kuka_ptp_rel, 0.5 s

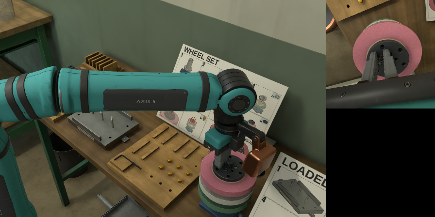R joints 58 -1 96 0 85 55, 374 -495 1007, 0 0 -100, 92 -39 0, 13. Base. Camera -211 -608 1644, 70 34 -62, 44 -90 0

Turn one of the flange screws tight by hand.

PTP_REL {A1 0.51, A2 -0.31, A3 0.33, A4 -0.09, A5 -0.17, A6 -57.62}
